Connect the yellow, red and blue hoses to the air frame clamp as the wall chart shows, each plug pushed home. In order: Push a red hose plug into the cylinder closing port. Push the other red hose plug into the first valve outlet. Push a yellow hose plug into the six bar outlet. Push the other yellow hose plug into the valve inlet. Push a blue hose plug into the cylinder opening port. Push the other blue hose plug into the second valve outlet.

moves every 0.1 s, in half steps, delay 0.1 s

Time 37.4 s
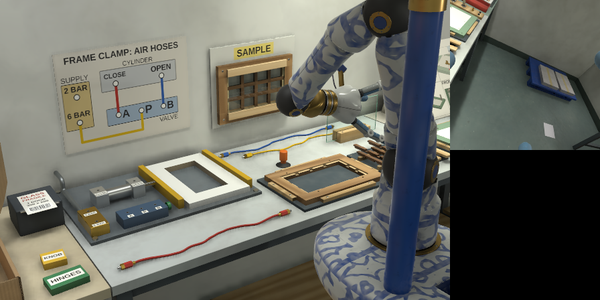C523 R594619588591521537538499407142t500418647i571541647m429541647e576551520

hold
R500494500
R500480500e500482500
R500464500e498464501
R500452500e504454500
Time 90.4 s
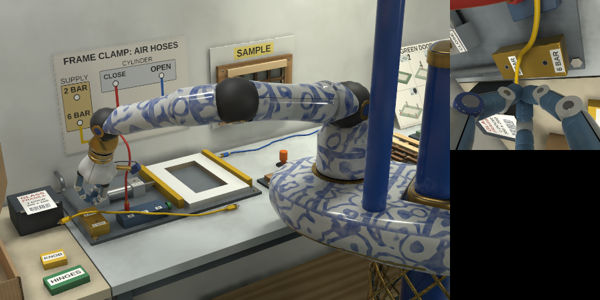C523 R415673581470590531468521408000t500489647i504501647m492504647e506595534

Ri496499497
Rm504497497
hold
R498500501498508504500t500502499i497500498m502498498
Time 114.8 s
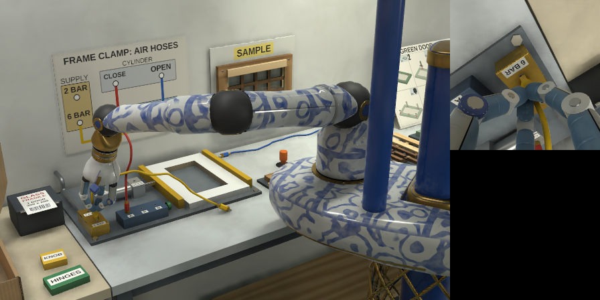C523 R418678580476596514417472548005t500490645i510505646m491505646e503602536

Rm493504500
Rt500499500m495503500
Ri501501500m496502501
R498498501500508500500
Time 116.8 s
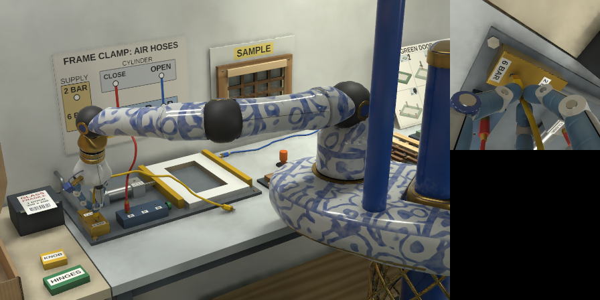C523 R414678582486597521446475580006t500489646i506503646m487507646e498608542

hold
Rt500504499i493496496m508496497
Rt500505498i492496495m509495496
Ri491495495
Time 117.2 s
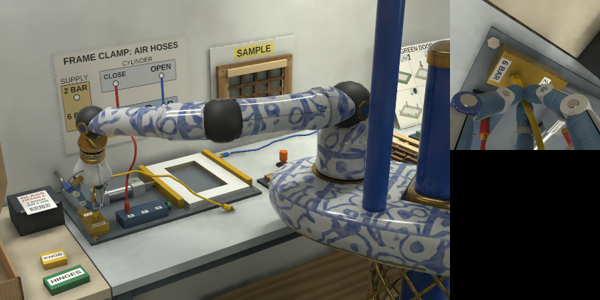C523 R414678582486597521446475580004t500490645i506503646m488507646e498608542

Rm510494495
Rt500505498
hold
hold
R502502496
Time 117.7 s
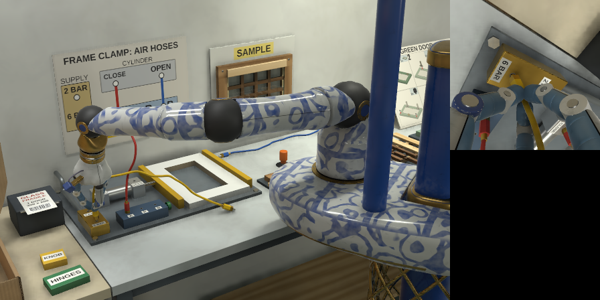C523 R415678582486597520446475580004t500491645i506503647m488507646e498608542

R505502492
R505506492
R502510496
R501514502
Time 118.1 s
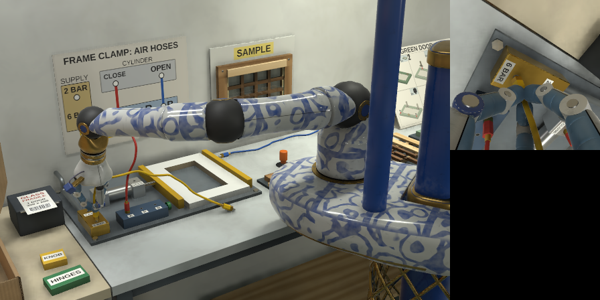C523 R415678580485597521446475580003t500491645i506503646m488506646e499608540

R501518502
R501522502
R500524500
R499526503
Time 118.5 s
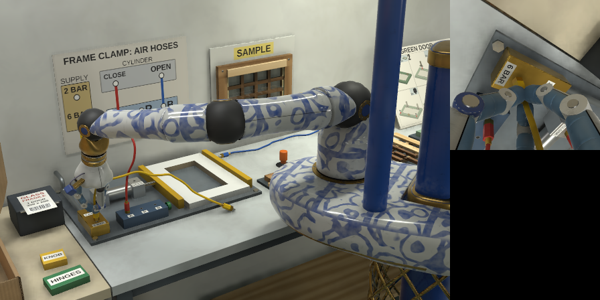C523 R415680580485597521446475580003t500492645i506503646m489507646e499609540

R499524503
hold
hold
R499516503
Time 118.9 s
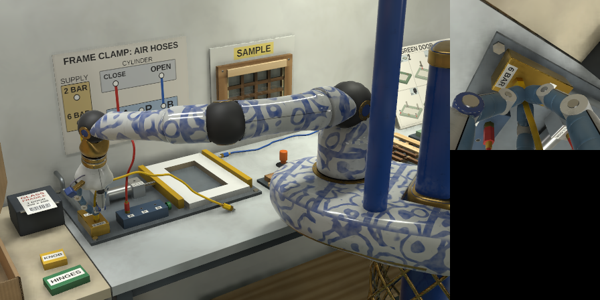C523 R415680580485597521446474580003t500492645i506503646m489507646e499609540

R499508503
R499500503
R499494503e498504501
R499494503
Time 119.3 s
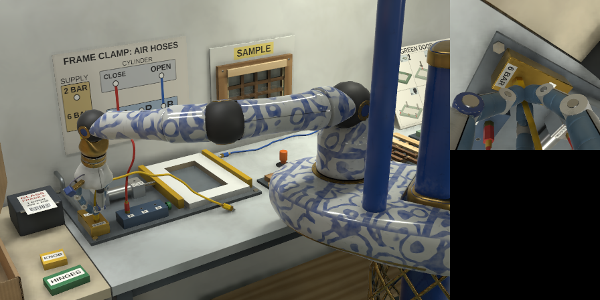C523 R415680580486597520446475580003t500491645i506503646m488506646e499609540

hold
hold
hold
Rt500503498i493497496m507497496
R501494502
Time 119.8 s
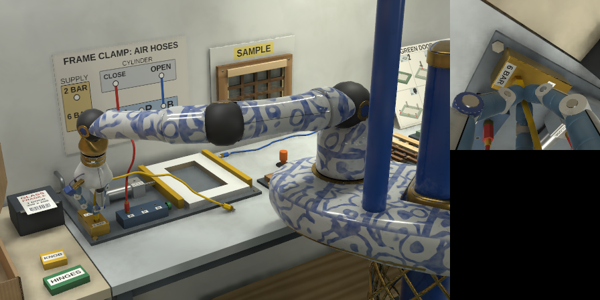C523 R415679580486597520446475580003t500491646i506502647m488506647e499609540

hold
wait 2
Rt500502499i495499497m506498497
Rt500496500i503503499m501501499
Rt500491501i509507500m496503500
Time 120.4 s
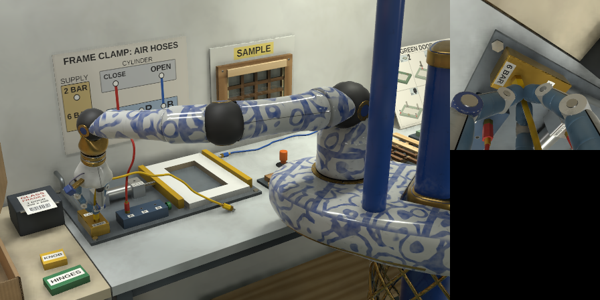C523 R415679581486597521446475580004t500490646i506502646m488506647e499609540

Rt500490501i511508501m495504500
Rt500493501i509506501m494504500
Rm495504500
hold
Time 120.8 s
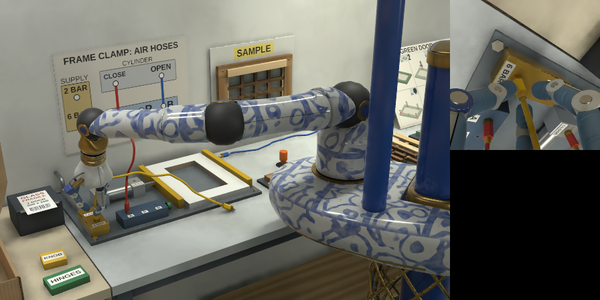C523 R415679580486597521446475580022t500480647i516510647m484509646e499609540

Rm497503500
hold
hold
Rm499502501
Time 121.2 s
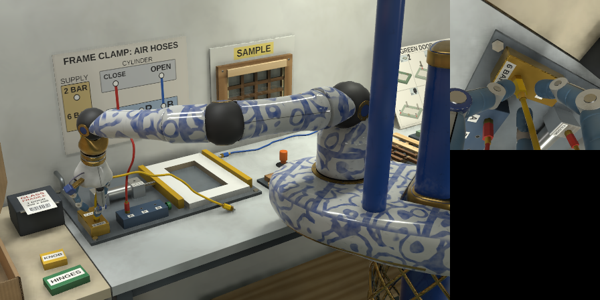C523 R415679580486597521446475580025t500480647i517510647m481511646e499609540

Rm500501501
R504494495
R509488488501498497500m501501500
R515482479m501501500
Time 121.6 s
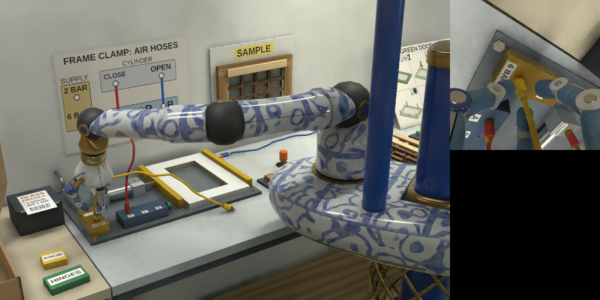C523 R416678579486597521445475580025t500480647i517510647m482511647e500608539

R521478469501498497500
R529476466502496496500m501500500
R531476467501496495500t500499500i501500500m499500500
R540482473500494493500t500494500i505503500m495502500
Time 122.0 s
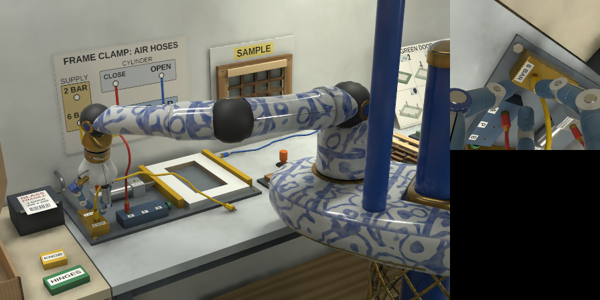C523 R422673573488597521443476578025t500480647i517510647m482511647e505604533

R550488482503492489500e527488467
R566492486504486484500t500496500e529494464
R581498491503480477500i502501500
R596502496502476473500
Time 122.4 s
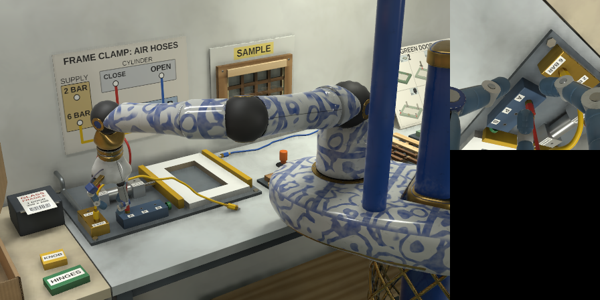C523 R436671570496597522432481571035t500474647i522513647m478513647e512601525

R606504497503476470500
R610504504505474469500e544488464
R610504515505474469500e540492469
R603504531502470464500e521492485
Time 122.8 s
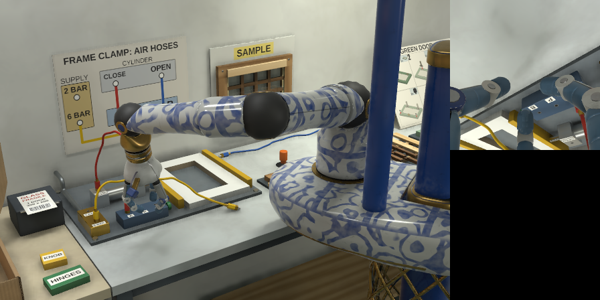C523 R459672571510596525417494556036t500474647i522513647m477513647e521598517

R594504546497468457500e499490503
R581504561495466454500e479492520
R571504571492464451500e465498531
R562506579491462450500e456504539
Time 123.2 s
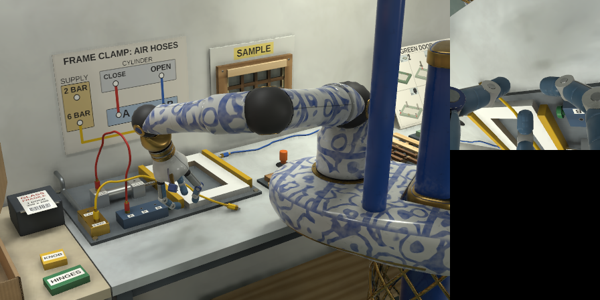C523 R478673583533590528408523533036t500474647i522513647m477513647e519595520

R555506583492464451500e454514540
R550512579491466454500e457522538
R546520573490468457500e461526536
R538534559489472462500e465538531
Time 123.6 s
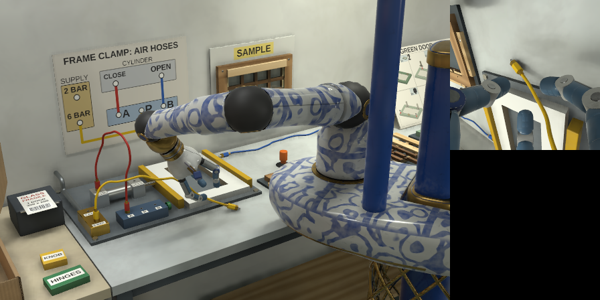C523 R489676600553578533416554507036t500474647i522513647m477513647e510599528

R529550541488478465500
R521554523489482470500
R513550511490484476500
R508532505493490485500
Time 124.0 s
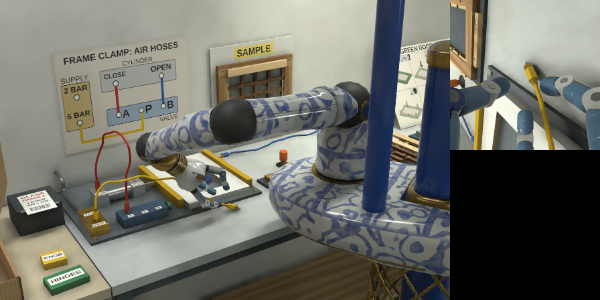C523 R494686606565567536431572490036t500474647i522513647m477513647e504608533

R504514502
hold
hold
hold
hold
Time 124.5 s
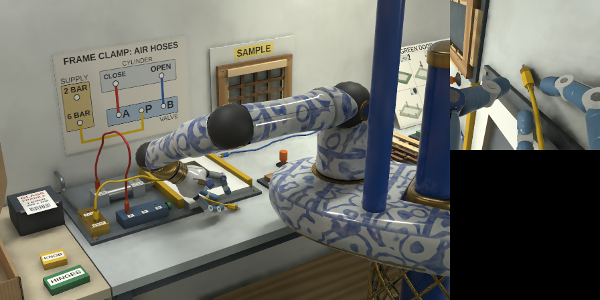C523 R494688607566566536433573489036t500474647i522513647m477513647e503609534

hold
R499500498
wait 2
R501502506507512503500
R503506510511524507500t500503500i498499500m503498500
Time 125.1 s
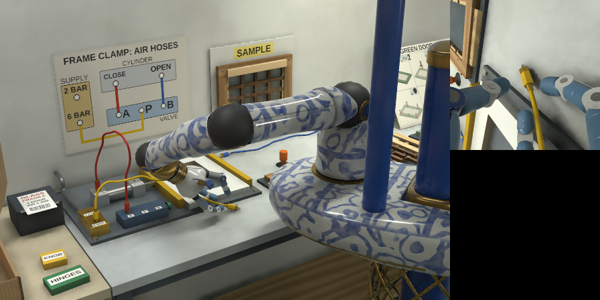C523 R494688606566566536432573490036t500474647i522513647m477513647e503610534

R503508510513530511500t500503499i497498499m504497499e491516512
R505506509513530511500t500506498i492496497m508495497
R505506509512528509500t500501500i499499500m501499500
R506508510511526507500t500503499i497498499m504498499
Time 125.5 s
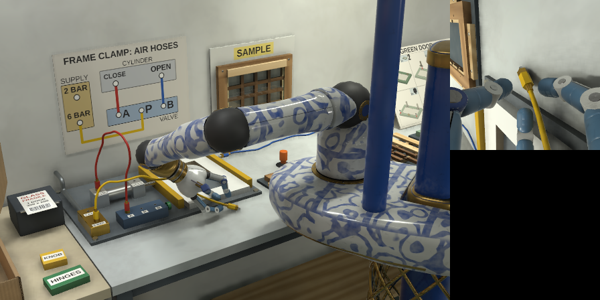C523 R495689608568568528428568512025t500479646i518510645m483510645e500613538

R508512509508516505500t500498501i502501501m497502501
R508514505i502501501m498501501
R505508501
R501502502
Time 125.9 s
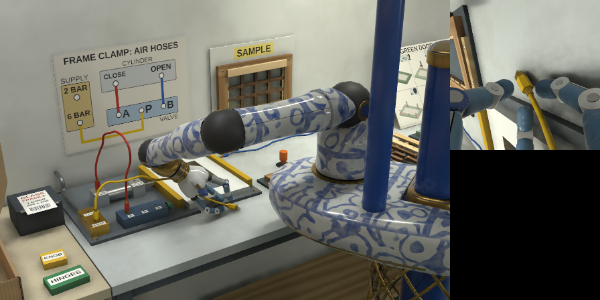C523 R496692610569568524427565522028t500478646i519511646m481511646e500614539

hold
hold
R502504503499502503500t500502500i498499500m503499500
R501508506499506505500i498499499m503498499
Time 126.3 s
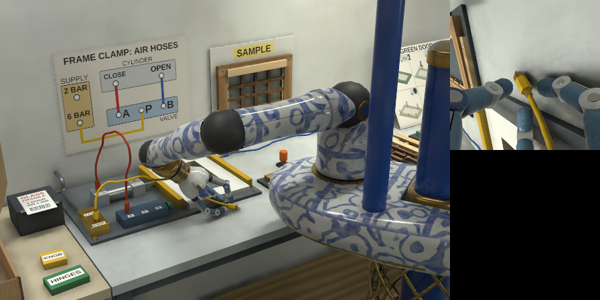C523 R496692610569569524427565522029t500477646i520511646m481511647e499614540

R501508506t500505498i494496497m507496497
R500508504t500504500i497498500m503498500
R501506502501500502500t500504500i498499501m503499501
R501504502t500502501i499500502m501500502
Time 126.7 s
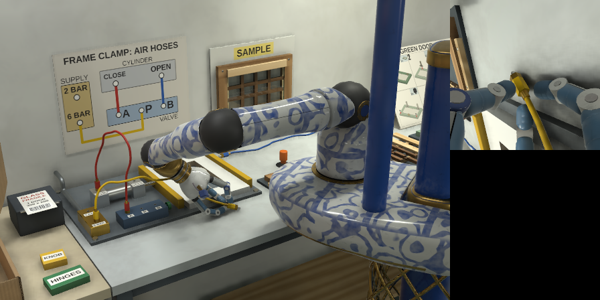C523 R497694611568570522426564523019t500482646i516509645m486507645e499614541

R500504500t500504501i497499501m503499501
Rt500504500i497498500m504498500
Rt500505500i496498500m505498500
R501500502i496498500m505498500
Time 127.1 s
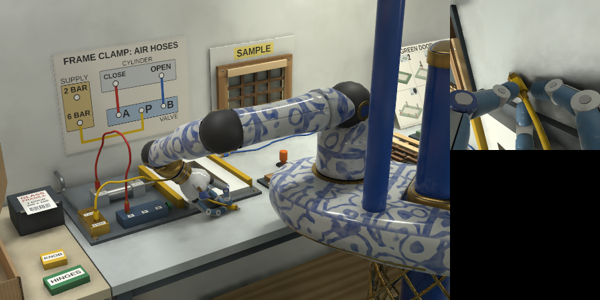C523 R496695611567571523426563523012t500486647i513507646m488507647e499614541

Rt500499500m501500500
Ri496498500
Rt500499500i496498500
R500498500i496498500
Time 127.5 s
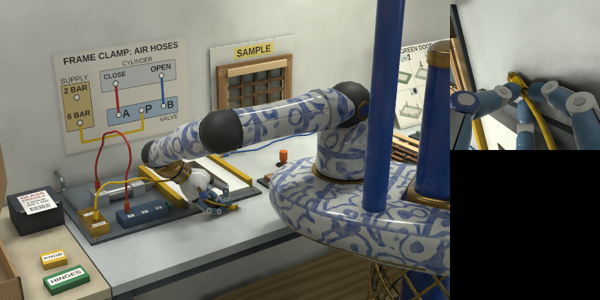C523 R497695611567571523426563523010t500485647i510505647m489507648e499614541

R499492498i495497500e501504495
R498484497i495497500m501500499
R496472493i494497499
R494464490t500502499i496498498m505498498
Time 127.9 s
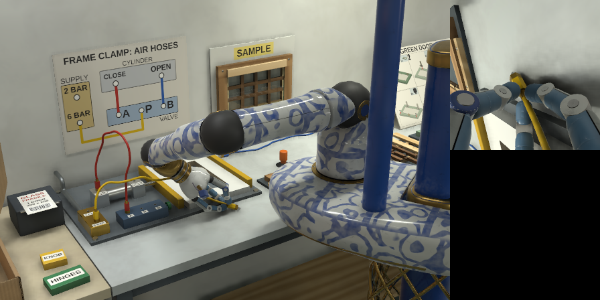C523 R496692610567571523426563524008t500486647i507504648m487506648e499613540

R494462490t500506497i493496495m510496495
R495466491t500507497i492495494m512495495
R497478495t500505498
hold
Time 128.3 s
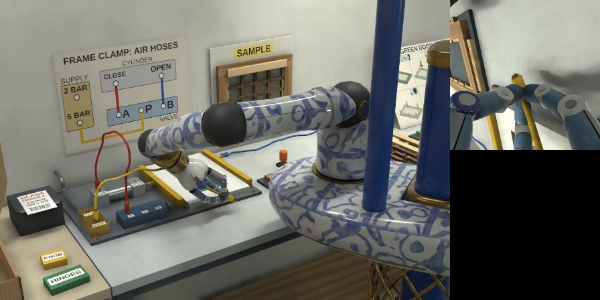C523 R495685608567571523426563523003t500490645i506501647m488504647e500608538

hold
hold
R487484498492494507500
R473466498484488517500e505452501
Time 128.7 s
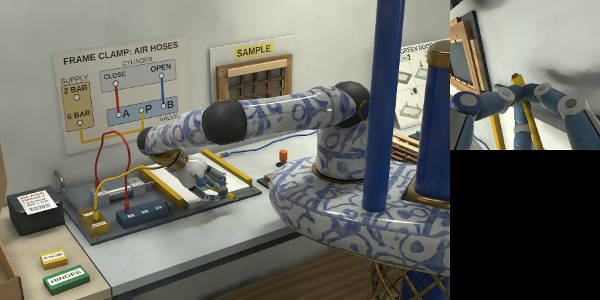C523 R494683608565572522424562521003t500490645i506501647m488504647e501606538

R465454500481486523500e509436504
R461450501478484525500e509430511
R458450500478484525500
R457452498478484525500
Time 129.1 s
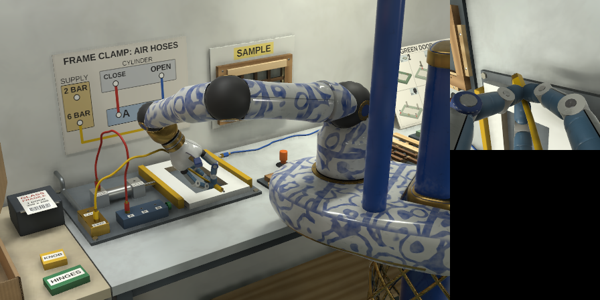C523 R485674607549586516413549503003t500490645i507501647m488504647e503592540

R454456497479484527500
R451460497481482526500
R447466494482482528500
R441472491482482528500e511458522
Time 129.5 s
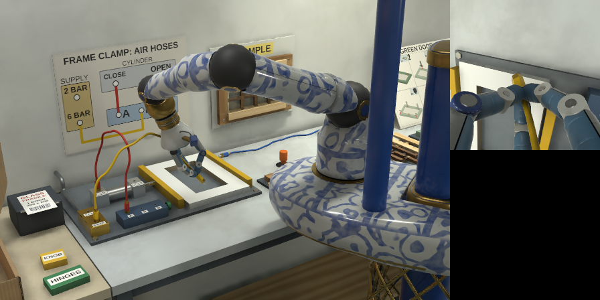C523 R474665606530595507406531484003t500490645i507501647m488504647e505578546

R438478491484482528500e508466521
R439484488484480528500e507468524
R441490487485480530500e509470523
R442494486486480532500e508474521
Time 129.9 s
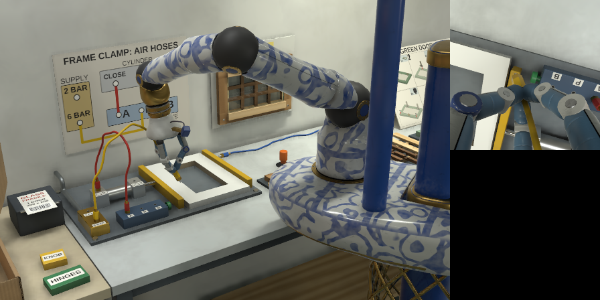C523 R460662603510600498405509469003t500490645i507501647m488504647e507572550

R444500485488480531500
R446508484488480531500
R450520483489482532500
R456532485491482531500
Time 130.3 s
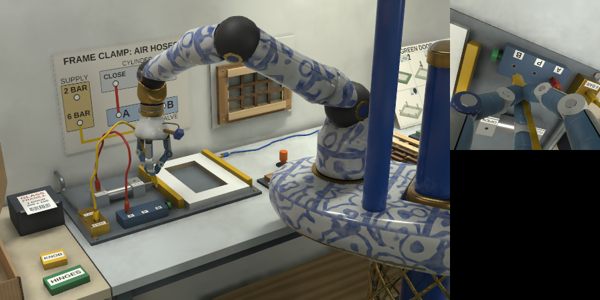C523 R448664599488599489412484455003t500490645i507501647m488504647e507568555

R469540488492484529500e492500521
R481540493493486523500
R493526497497492514500
hold
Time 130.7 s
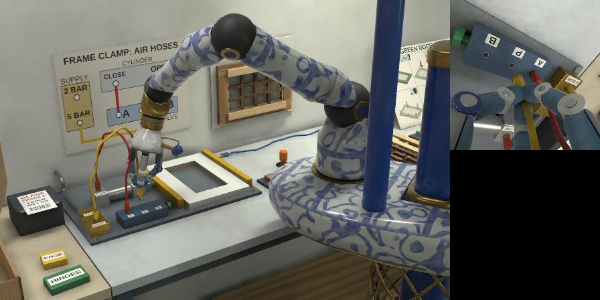C523 R443671597474595482420469448003t500490645i507501647m488504647e506568559

hold
hold
R500510500501500497500
R500518500503500493500
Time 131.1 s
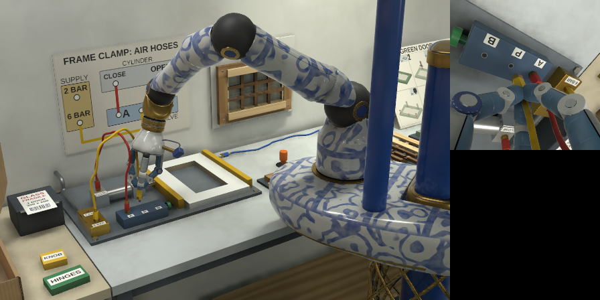C523 R443672597474595483420469448003t500490645i507501647m488504647e505569559

R500518500503500493500
R500514500502500496500
R501510502
R500508500
